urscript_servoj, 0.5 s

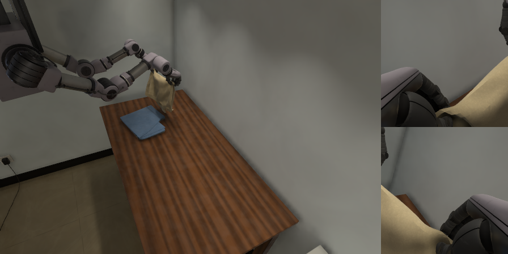R joints 47 -14 61 3 -67 -6, 726 -89 327, 6 16 -99, 96 25 10, 1, tips 17 47 121, 22 62 125, 5 63 125, -12 57 122, -30 57 109. L joints 46 -12 64 4 -68 -6, 722 111 328, 7 -15 -99, -97 23 -10, 0, tips 16 -46 121, 22 -60 125, 5 -61 125, -12 -57 121, -30 -56 109. Torso joints 593. Base. Camera 22 -1121 1015, 50 58 -64, 78 -62 4
servoj([0.8254, -0.2362, 1.0578, 0.0522, -1.1643, -0.1086]) # right
rq_move(252) # right
set_thumb([0.017, 0.047, 0.121]) # right
set_index([0.022, 0.062, 0.125]) # right
set_middle([0.005, 0.063, 0.125]) # right
set_ring([-0.012, 0.057, 0.122]) # right
set_little([-0.030, 0.057, 0.109]) # right
servoj([0.8015, -0.2065, 1.1130, 0.0639, -1.1919, -0.1033]) # left
rq_move(254) # left
set_thumb([0.016, -0.046, 0.121]) # left
set_index([0.022, -0.060, 0.125]) # left
set_middle([0.005, -0.061, 0.125]) # left
set_ring([-0.012, -0.057, 0.121]) # left
set_little([-0.030, -0.056, 0.109]) # left
set_torso([0.593])
set_base([0.000, 0.000, 0.0000])

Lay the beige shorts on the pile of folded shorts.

servoj([0.8256, -0.2361, 1.0583, 0.0533, -1.1641, -0.1081]) # right
rq_move(255) # right
set_thumb([0.019, 0.067, 0.109]) # right
set_index([0.021, 0.044, 0.118]) # right
set_middle([0.005, 0.053, 0.121]) # right
set_ring([-0.012, 0.056, 0.122]) # right
servoj([0.8023, -0.2060, 1.1133, 0.0616, -1.1935, -0.1037]) # left
rq_move(255) # left
set_thumb([0.019, -0.067, 0.110]) # left
set_index([0.020, -0.041, 0.117]) # left
set_middle([0.005, -0.052, 0.121]) # left
set_ring([-0.012, -0.056, 0.120]) # left
set_base([0.000, 0.016, 0.0067])
